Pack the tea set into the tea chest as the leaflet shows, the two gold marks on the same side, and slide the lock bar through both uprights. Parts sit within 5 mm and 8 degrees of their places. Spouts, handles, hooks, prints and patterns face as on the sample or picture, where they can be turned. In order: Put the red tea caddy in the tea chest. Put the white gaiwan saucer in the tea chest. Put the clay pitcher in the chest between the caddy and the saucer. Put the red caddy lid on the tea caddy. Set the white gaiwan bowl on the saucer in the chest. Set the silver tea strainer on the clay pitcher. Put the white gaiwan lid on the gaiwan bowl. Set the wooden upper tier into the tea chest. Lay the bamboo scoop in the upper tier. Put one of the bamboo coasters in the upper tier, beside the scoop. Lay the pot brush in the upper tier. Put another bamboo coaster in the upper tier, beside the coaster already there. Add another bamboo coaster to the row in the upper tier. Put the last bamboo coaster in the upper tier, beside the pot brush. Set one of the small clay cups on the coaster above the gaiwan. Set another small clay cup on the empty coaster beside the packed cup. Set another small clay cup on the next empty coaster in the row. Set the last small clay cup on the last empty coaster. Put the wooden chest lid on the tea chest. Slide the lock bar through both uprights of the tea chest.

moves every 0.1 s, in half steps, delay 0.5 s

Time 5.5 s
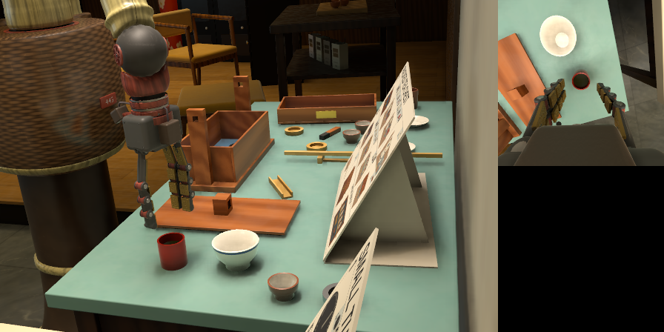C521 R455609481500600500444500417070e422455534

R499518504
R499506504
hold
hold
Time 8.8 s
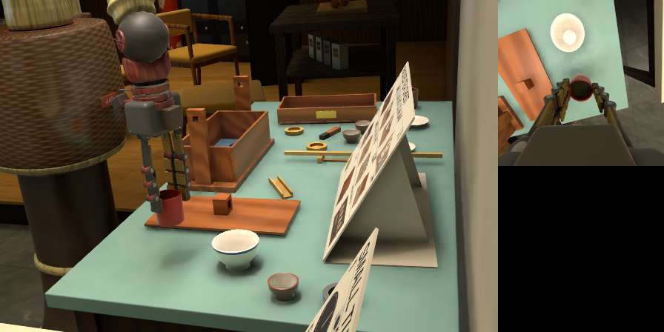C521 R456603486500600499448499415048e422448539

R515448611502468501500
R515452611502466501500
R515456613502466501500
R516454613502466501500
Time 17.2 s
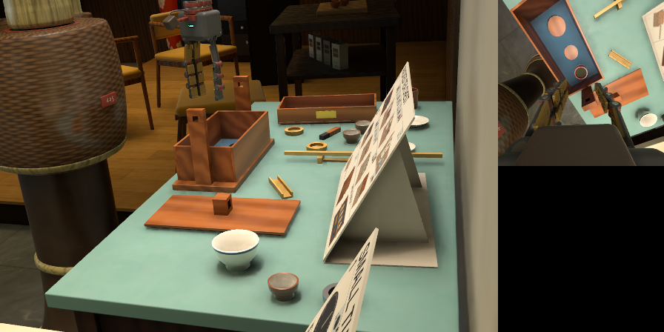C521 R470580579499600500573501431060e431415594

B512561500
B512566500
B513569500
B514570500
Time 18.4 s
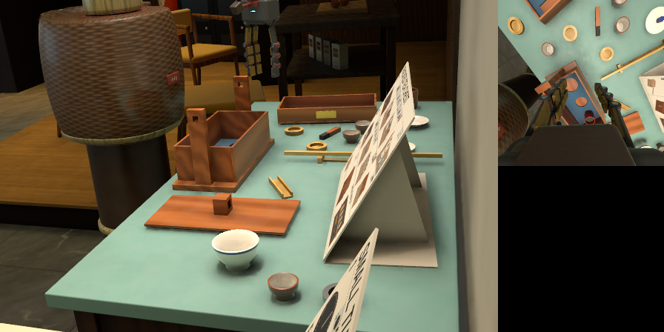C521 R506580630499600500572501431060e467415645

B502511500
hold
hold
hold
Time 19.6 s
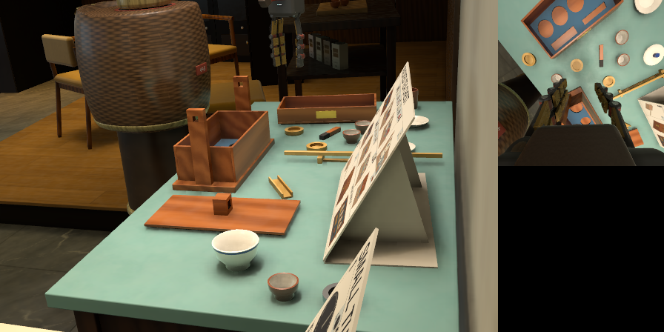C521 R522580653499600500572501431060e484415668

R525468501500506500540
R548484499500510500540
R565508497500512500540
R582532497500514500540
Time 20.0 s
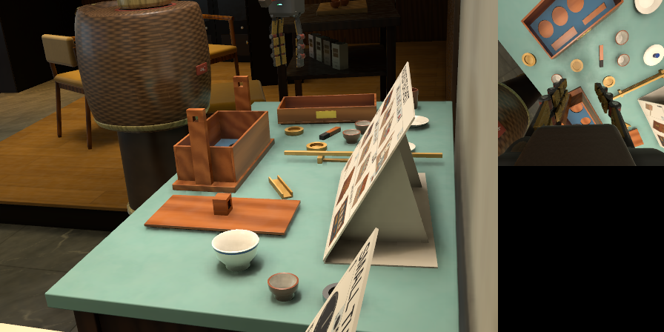C521 R522580653499600500572501431060e483414668

R592546499501516498536
R596552501501518498500
R596552501501518498500
R594552502501516498500
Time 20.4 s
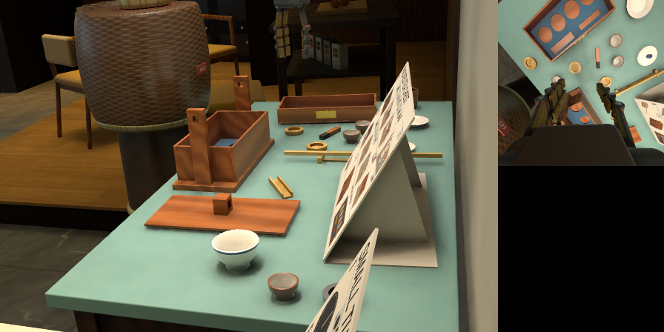C521 R527575653499600500570500428072e483412670

R594550500500516496500
R595550498500518496500
R597552499499518497500
R597552499501518498500
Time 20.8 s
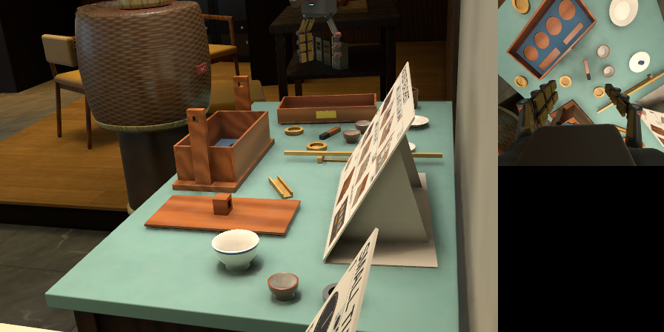C521 R546584653499600500561501421107e496424669

R596552501501518498500
R596552501500518496500
R596552501500516496500
R591548498500516496500
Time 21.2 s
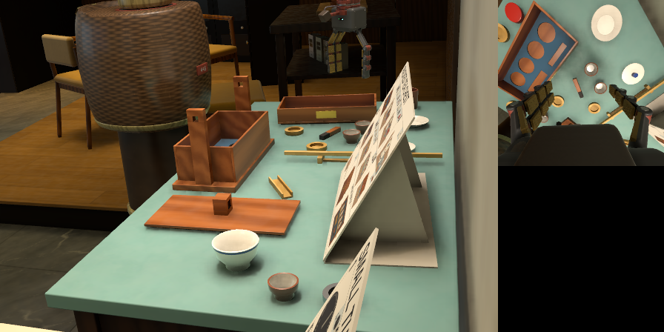C521 R566595653499600500551501414116e508439669

R584544498499516497500
R571536499499512497500
R556528500500510496500
R537518499501506496500
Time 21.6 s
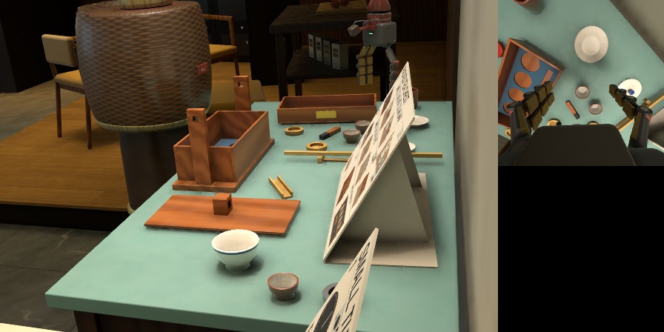C521 R586607653498600500540501408116e519458669

R520508499501504498500
R507500498
hold
hold
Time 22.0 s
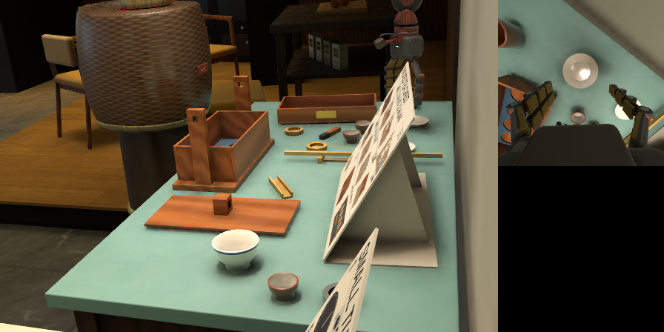C521 R604617653498600500530500405116e526478670

hold
hold
hold
hold
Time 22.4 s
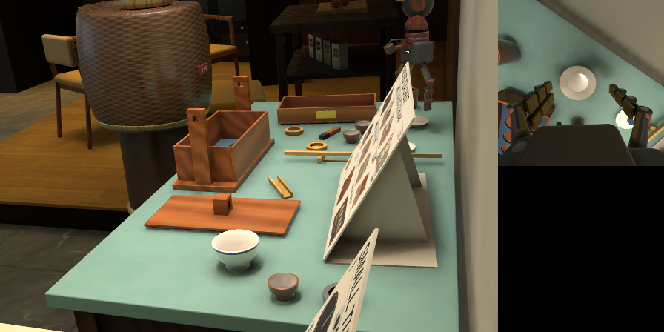C521 R610620653499600500527501404117e528486671

R495502502
R492512503
R486526508501502498500
R482536508
R484538507
R490534503
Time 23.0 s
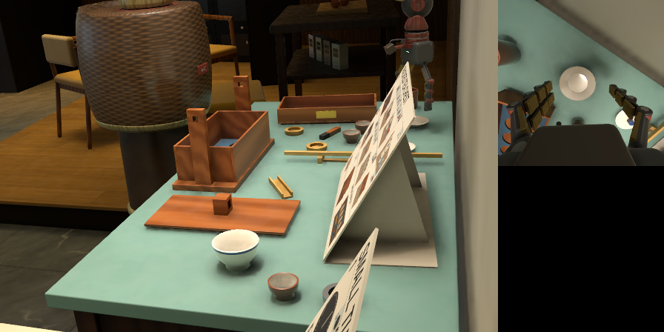C521 R610620653500600500527500404116e528486671

R498524499
R496516499
R498506499
hold
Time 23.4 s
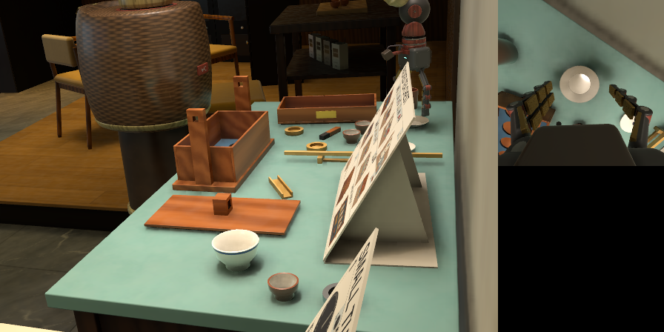C521 R608625654500600500526500403116e528489671

hold
R496494499498500499475
hold
hold
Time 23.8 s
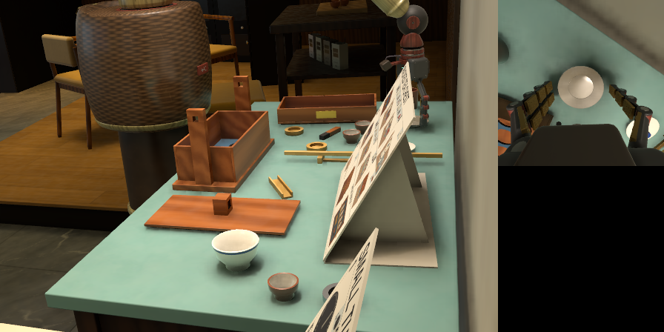C521 R608631654500600500526500403117e528494671

hold
hold
hold
hold
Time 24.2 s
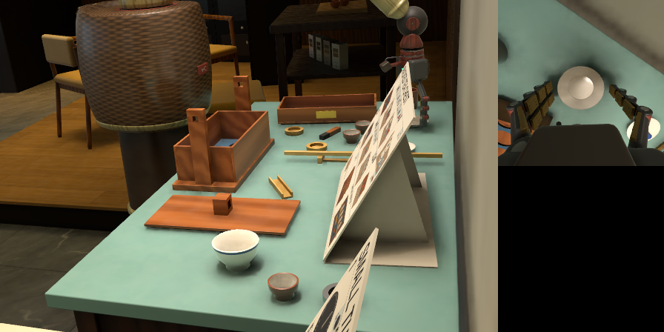C521 R608632654500600500526500403116e528494671

hold
hold
R496496500501500498494
hold
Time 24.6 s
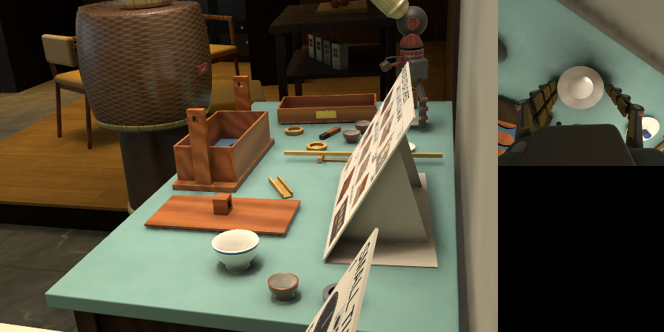C521 R608632654500600500526499403100e528494671

hold
hold
hold
hold
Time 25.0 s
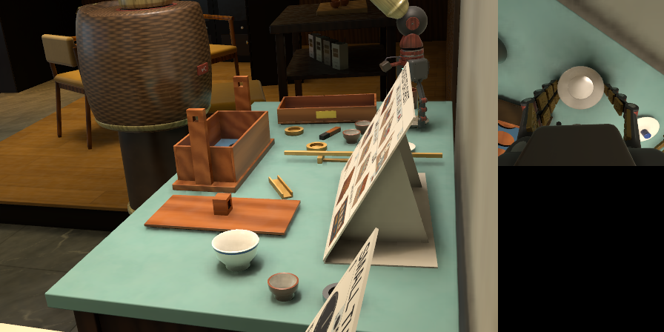C521 R608632654500600500526499403096e528494671

R496486499
R496474499
R495454496500498500500
R488440491502496501500
R478432485502492501500
R466432476500488500500
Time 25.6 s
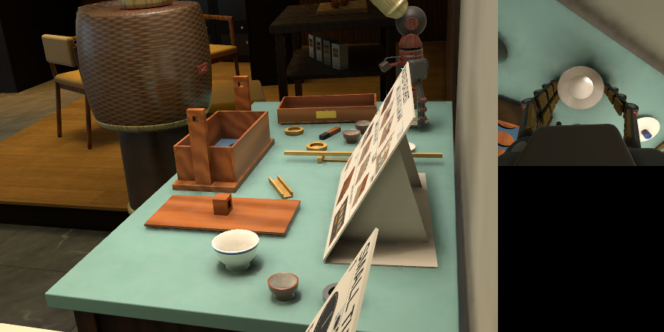C521 R608632655501600500526499403096e528494671

R452440469499482502500
R441444458499476502500
R426452448499470502500
R414458439500466500500
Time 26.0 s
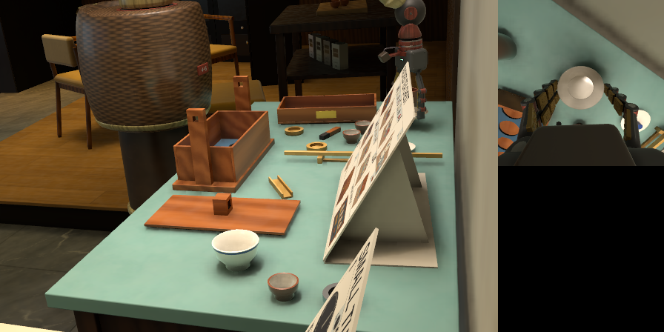C521 R607623653501600500528500404096e527486671

R405462434500464500500
R405462434499464502500
R407462434499464502500
R407464436499462502500
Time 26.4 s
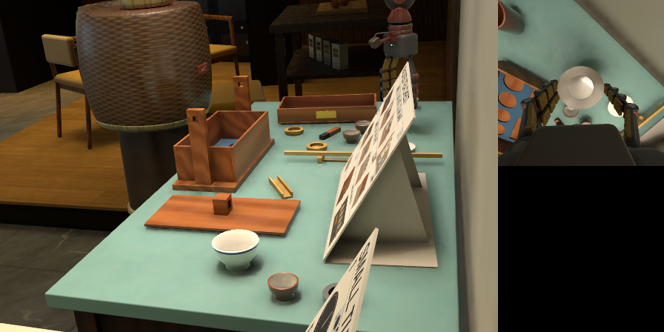C521 R597612647501600500541500409096e523470667

R407464434499462502500
R405462434499464502500
R405462434499464502500
R405464436499462502500
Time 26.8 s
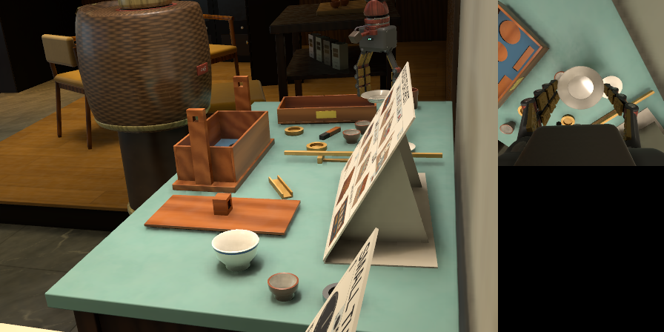C521 R578605634501600501563499422096e514455659

R403468441499462502500
R398474452499462502500
R397482467499462502500
R396488481499460502500
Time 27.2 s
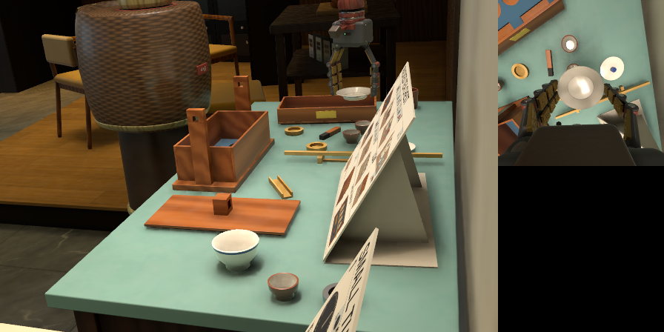C521 R559598621501600501581499442096e504444651

R393496495499460502500
R391502505499460502500
R388508517499460502500
R389512526499462502500
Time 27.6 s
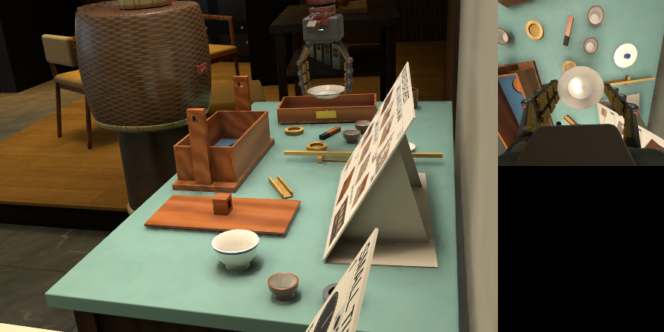C521 R540592610501600501594499466096e493436643

R393516534499462502500
R396518537499464502500
R405518536500466500500
R416516534500472500500
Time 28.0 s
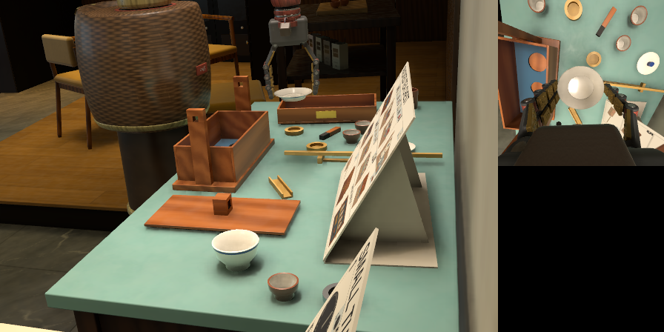C521 R518592609501600501600499494096e483429640

R434514528499476502500
R448510523499482502500
R466506517501488503500e498504489
R479502511502492501500e499504491
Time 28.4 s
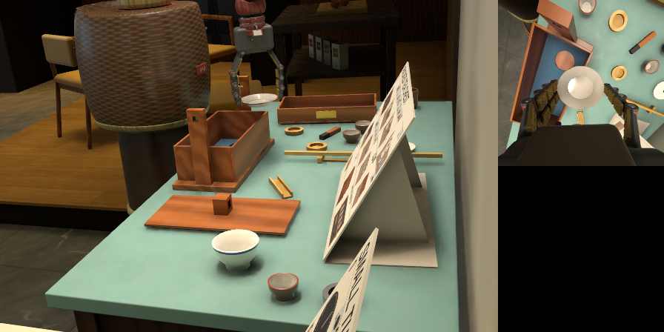C521 R496596616500600501598499520096e475427639

R490498505500496500500
hold
hold
hold
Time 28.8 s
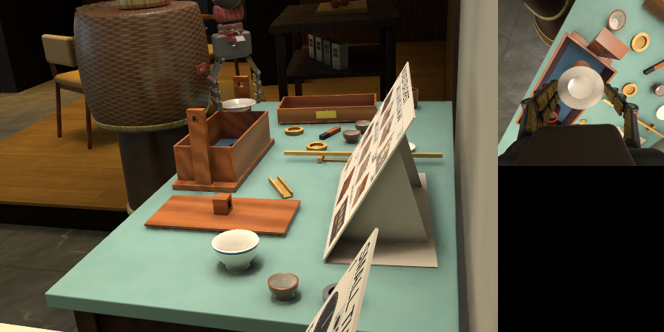C521 R484599621500600501594500535096e470428637

hold
hold
R499498504
R500498506
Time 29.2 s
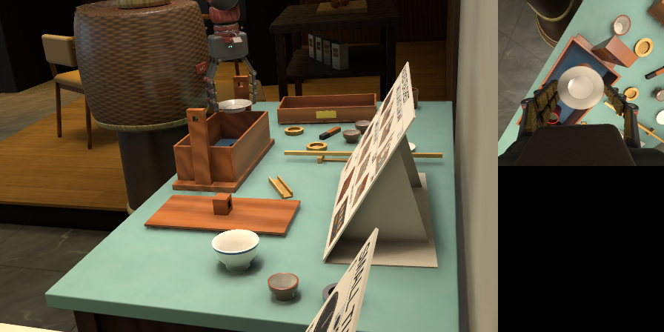C521 R482599622500600502593500538096e469428636

hold
hold
hold
hold
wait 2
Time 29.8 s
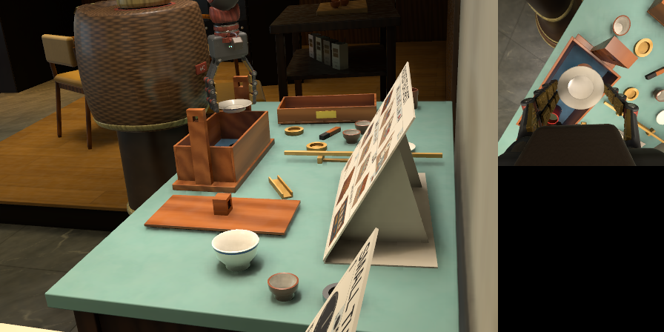C521 R482600622500600502593500538096e469428636

R499504504
R499512508
R498530510
R498544510
R499556508
R499558504
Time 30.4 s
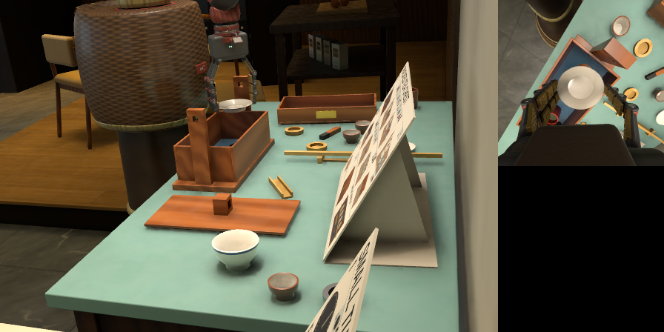C521 R482600623500600502593500538096e469428637

R497558501
R499554502
R503546503
R506538507
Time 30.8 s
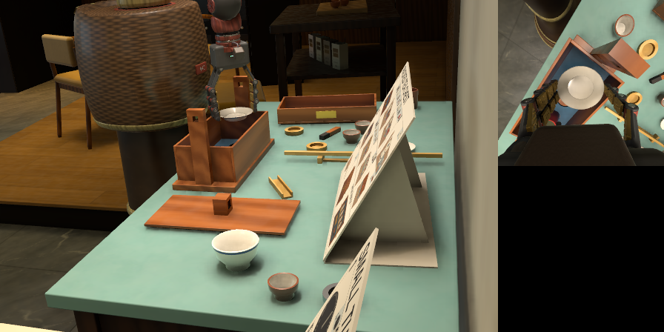C521 R482607624499600502593500538095e472433635

R507528505
R505520504
R501516503
R499512502
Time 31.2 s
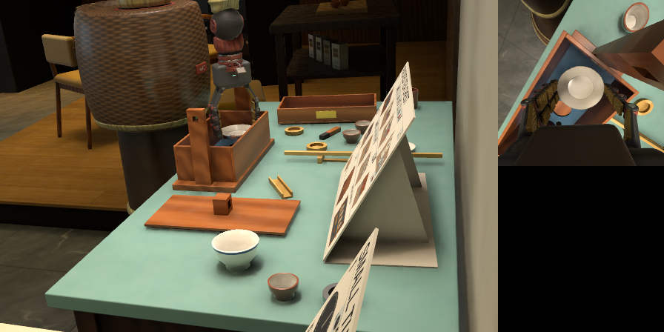C521 R482620624499600502593500538095e473445634

R499506502
hold
hold
hold
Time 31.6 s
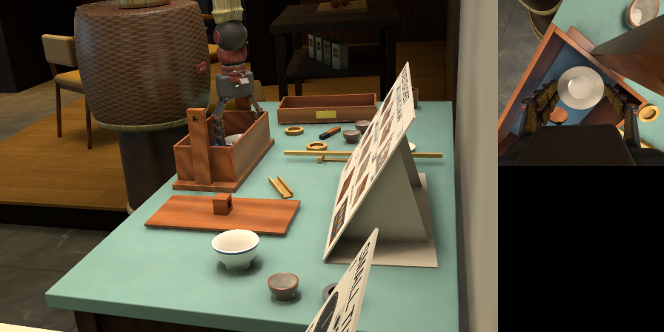C521 R484626625499600502593500538095e475452634

R497498501500502500510
R497498501500502500507
hold
hold
hold
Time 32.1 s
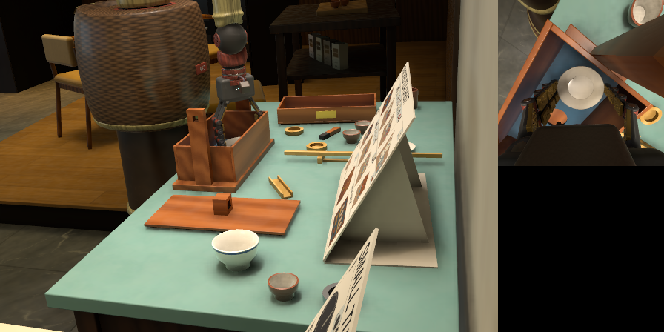C521 R484627625500600502593500538096e475455634

hold
hold
R497490503
R495478502
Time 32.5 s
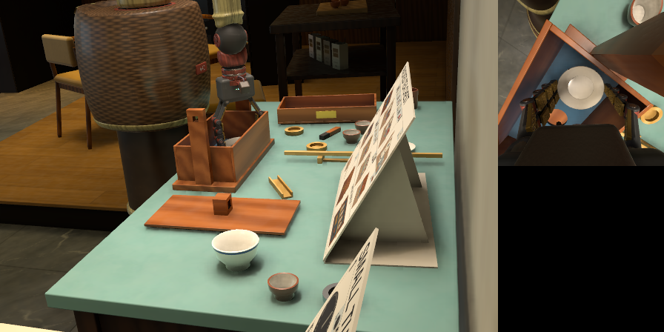C521 R484627625500600502593500537100e475455634

R494458500
R489444500
R490434498
R493430502
R497426501
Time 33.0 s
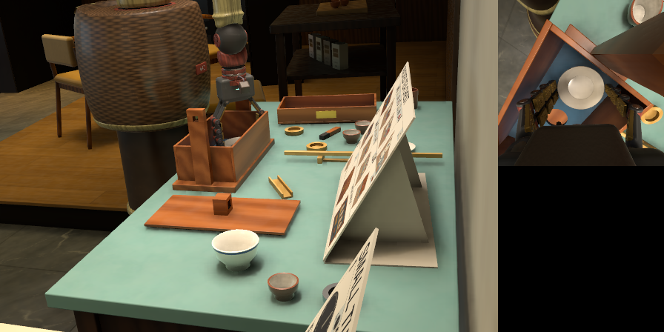C521 R484627625499600502593500537103e475454634

R499426504
R497426503
R499426502
R499426502
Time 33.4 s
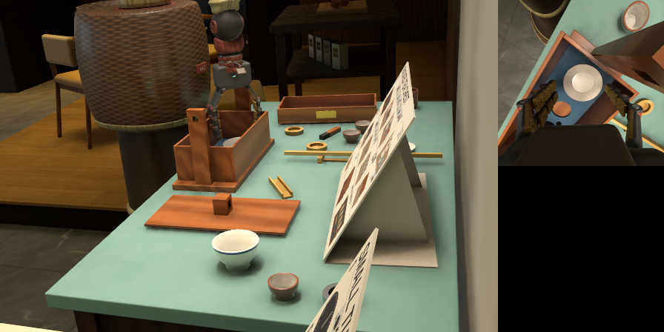C521 R482617624500600501593500537103e473444635

R499426502
R500426504500500500500
R504428506500502500500
R515432510500506500500
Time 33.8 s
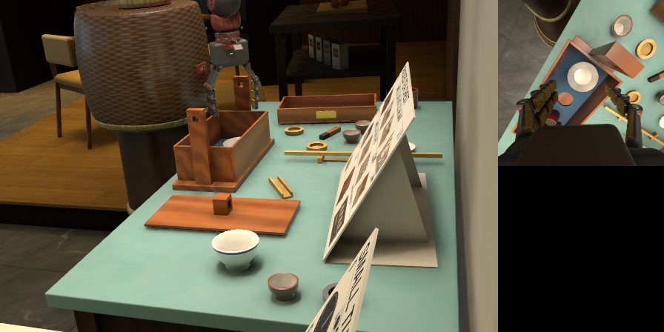C521 R482603624500600501593500537103e469431639

R527436514502510501500
R538444523502514501500
R547454529500518500470
R554468533501520498500
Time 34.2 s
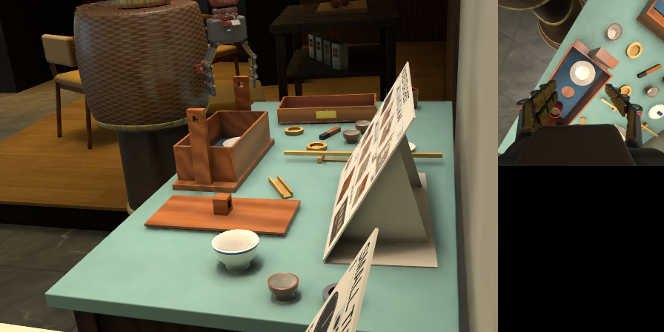C521 R482588625500600501593500537103e463418646

R561478536503524499500
R570486540503528499500
R582494544501532498500
R592504550501534498500
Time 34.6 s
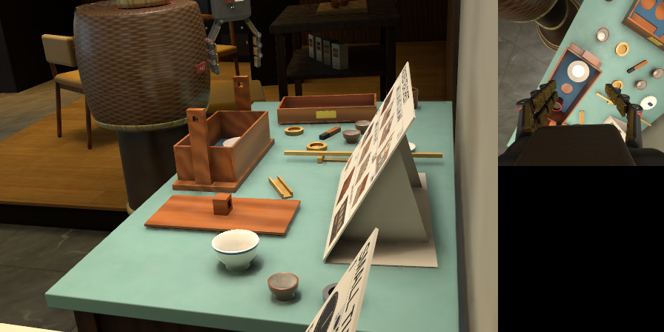C521 R487575627500600501595500531103e459409655

R597512554501538498500
R600518558501538498500
R601522556501540498500
R599526555501540496500
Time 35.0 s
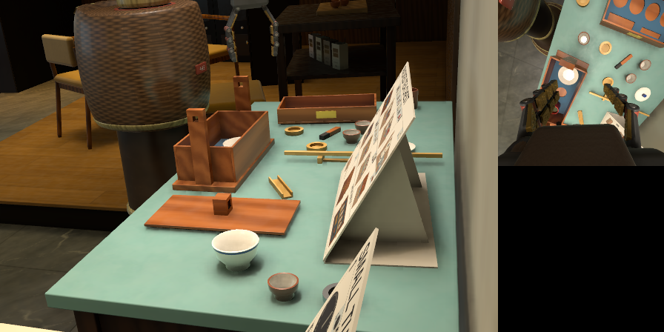C521 R500570634500600501599500514094e463407661

R598530553503538497500
R595532554503538497500
R598532553501538498500
R598532553501538498500
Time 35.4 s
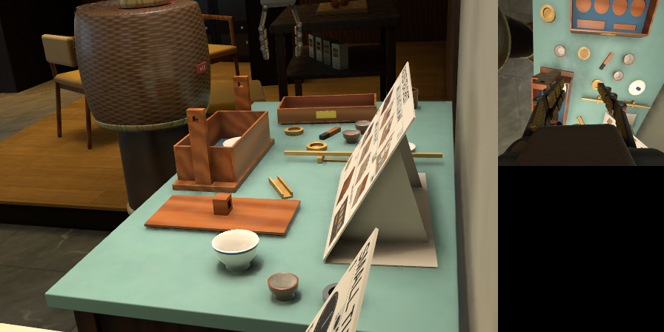C521 R519573644500600500599500488073e475411666

R598532553501538498500
R595534554501538496500
R596532552501538496500
R594534551501538498500
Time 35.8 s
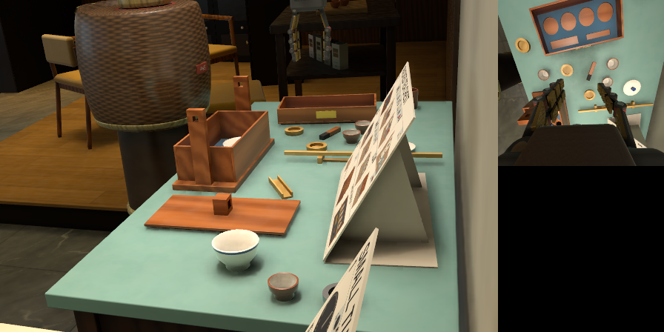C521 R540579655500600500592500462073e488419672

R596532552501538498500
R595534554501538498500
R596532552501538496500
R596532552501538496500
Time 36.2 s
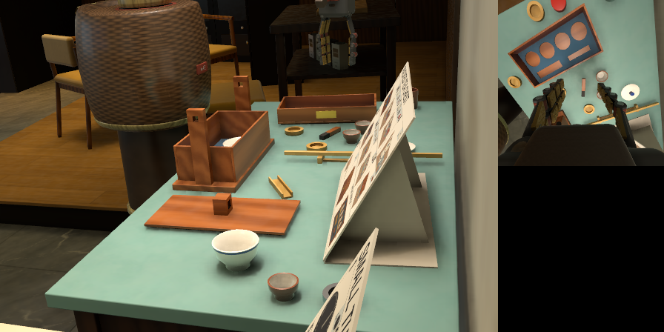C521 R560586666500600500579500438073e501430678

R594532551501538498500
R594530551501538498500
R591530548501538498500
R583528545501534496500
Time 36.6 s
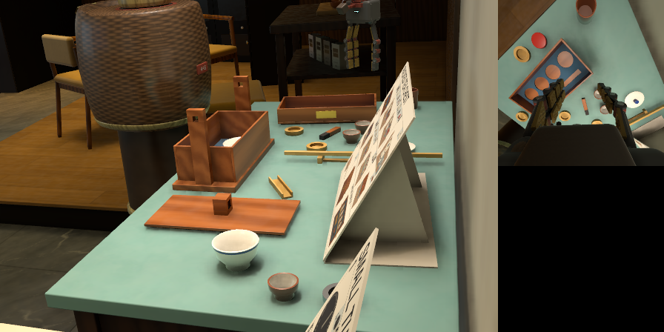C521 R580593677499600499560500420073e512443684

R571524538501528496500
R555518530501522496500
R543512523501518498500
R527506514501512498500
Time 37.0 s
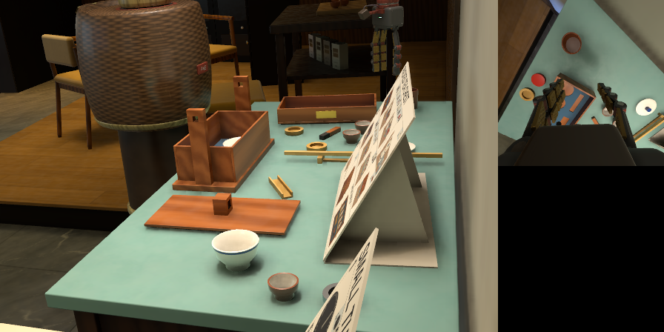C521 R600600687499600499536499407073e522460690

R516502508501508498500
R505500504
hold
hold
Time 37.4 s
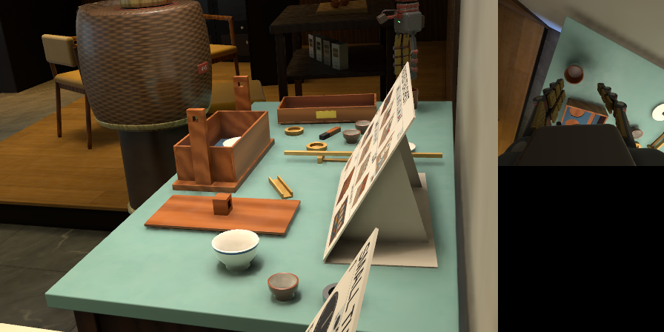C521 R616606696499600499515499401073e528476695

hold
hold
hold
R495494496
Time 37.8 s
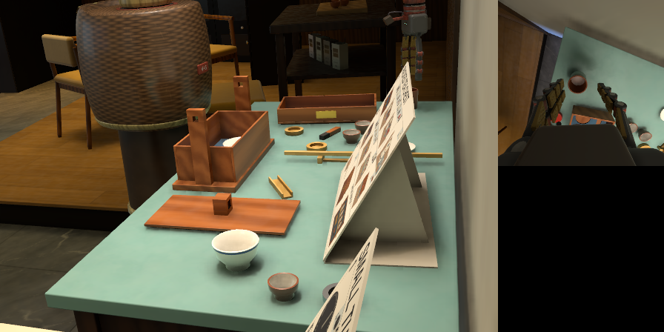C521 R621607698500600499509499400073e529483696

hold
hold
hold
hold
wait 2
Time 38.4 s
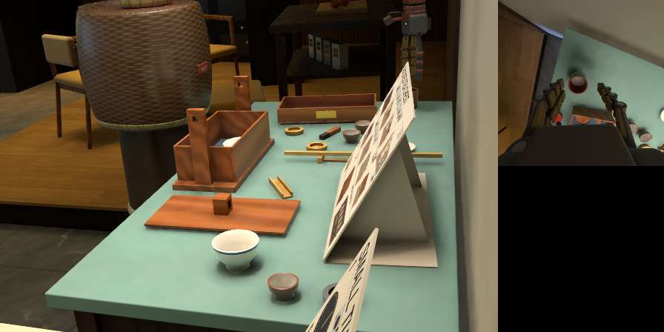C521 R621608698500600499509499400073e529483696

R494500500
R490508503
R484520507
R483530511501500498500
R484538509
R487542506
R493538502
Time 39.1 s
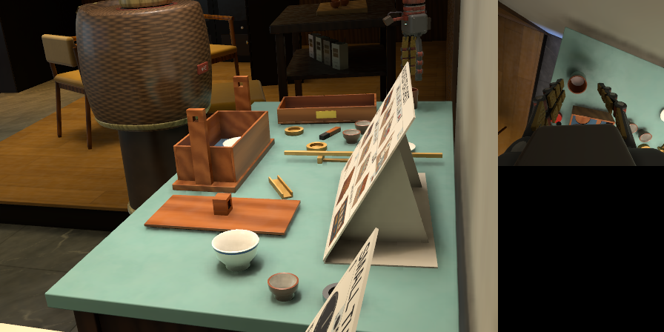C521 R620608698500600499509499400073e529483696

R496530500
R496520499
R496512499
hold
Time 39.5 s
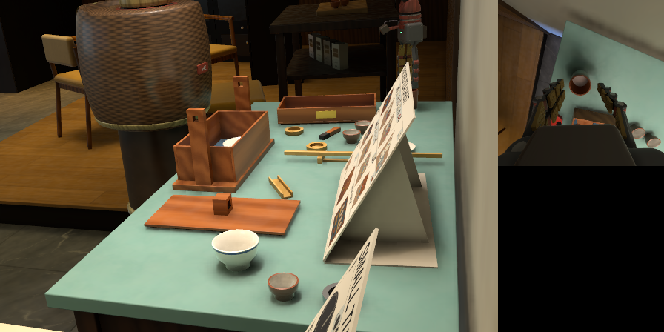C521 R618615700500600500509500400073e529486697

hold
hold
R496496500502500501474
hold
